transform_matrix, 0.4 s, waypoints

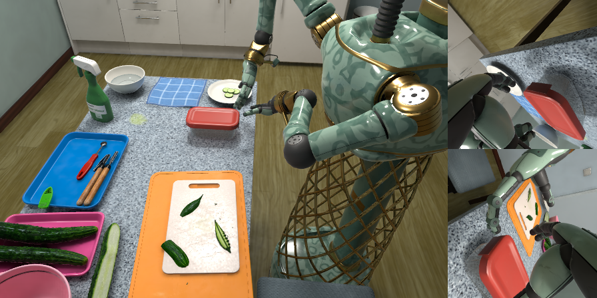R 303 -263 866, 45 -9 -89, 31 95 6, 81, tips 13 -27 93, 18 105 93, 4 106 95. L 295 -179 867, 91 -32 -28, 42 76 49, 81, tips 13 26 94, 18 -104 94, 3 -105 95. Camera 546 622 1466, -16 -73 -67, -98 22 0
right matrix: -0.839 0.306 0.450 0.303 0.298 0.950 -0.090 -0.263 -0.455 0.059 -0.889 0.866; gripper: 0.081; thumb: 0.013 -0.027 0.093; index: 0.018 0.105 0.093; middle: 0.004 0.106 0.095
left matrix: -0.053 0.419 0.907 0.295 0.564 0.762 -0.319 -0.179 -0.824 0.494 -0.277 0.867; gripper: 0.081; thumb: 0.013 0.026 0.094; index: 0.018 -0.104 0.094; middle: 0.003 -0.105 0.095

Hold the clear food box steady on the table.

right matrix: -0.839 0.307 0.449 0.303 0.300 0.950 -0.089 -0.264 -0.454 0.060 -0.889 0.866; thumb: 0.013 -0.028 0.093; index: 0.018 0.106 0.093
left matrix: -0.405 0.355 0.843 0.265 0.253 0.929 -0.269 -0.210 -0.878 0.104 -0.466 0.816
